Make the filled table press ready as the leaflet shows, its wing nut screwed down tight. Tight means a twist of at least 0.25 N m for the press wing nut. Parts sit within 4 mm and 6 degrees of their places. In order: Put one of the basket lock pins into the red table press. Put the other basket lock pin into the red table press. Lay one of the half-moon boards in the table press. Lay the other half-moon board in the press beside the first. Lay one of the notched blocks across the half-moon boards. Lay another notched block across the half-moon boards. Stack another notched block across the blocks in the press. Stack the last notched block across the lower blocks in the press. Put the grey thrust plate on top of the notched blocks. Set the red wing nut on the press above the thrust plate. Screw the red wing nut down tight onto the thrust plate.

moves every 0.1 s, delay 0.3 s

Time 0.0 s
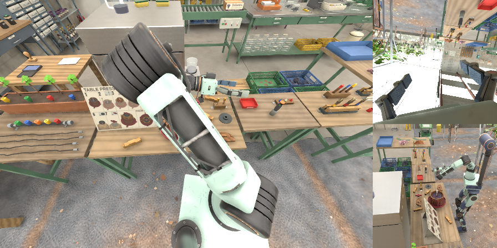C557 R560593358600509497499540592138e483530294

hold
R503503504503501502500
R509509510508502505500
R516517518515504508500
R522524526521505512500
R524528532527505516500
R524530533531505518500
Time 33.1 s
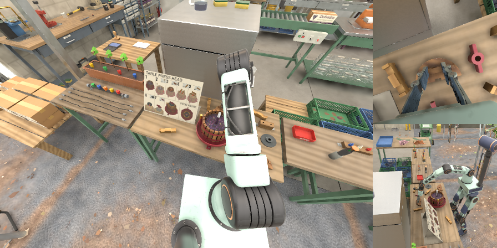C557 R574679411508598521592501460040e536556336

R491448487499498500500
R489446483499498500500
R485450476499498500500
R481456471499498500500
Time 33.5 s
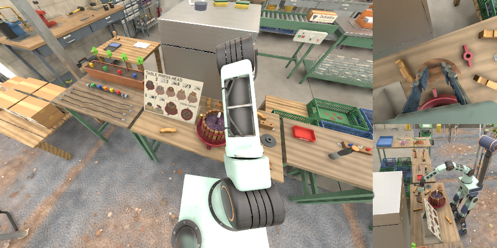C557 R571658407508597521592501462040e532541328

R477461465500498500500
R474468460
R472479456499498500500
R469488453
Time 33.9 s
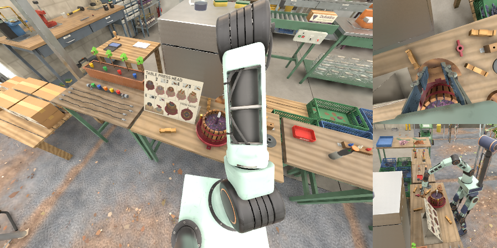C557 R564638395507597522594501465040e526524313

R473499457499498500500e489481467
R478507466
R487509481
R495508492
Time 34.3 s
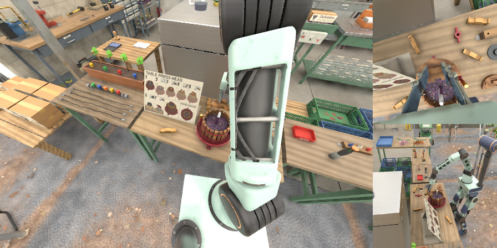C557 R553633378507597522594501467040e523513299

R499506498
R500505499
hold
R500501500
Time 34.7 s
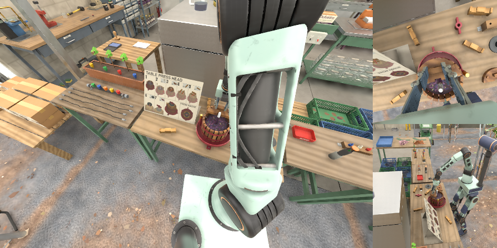C557 R548636370507597521595501468040e520511294

hold
hold
hold
R499500499
R499502497
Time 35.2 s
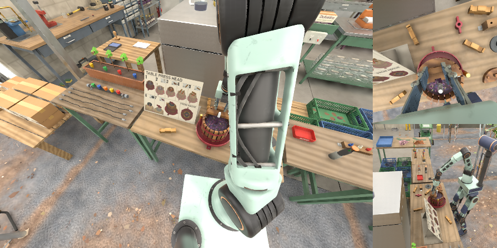C557 R549637370507597521595501468040e520511294

R499504496
R499504496
R499503496
R499503497
R500504497
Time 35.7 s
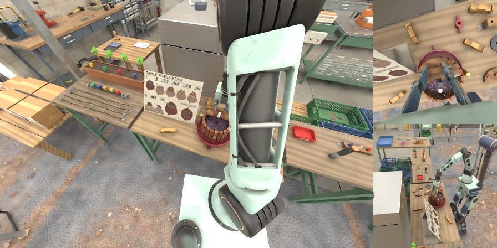C557 R548639369507597521595500468040e520511294

R500505497
R500505498
R500505499
R500506500
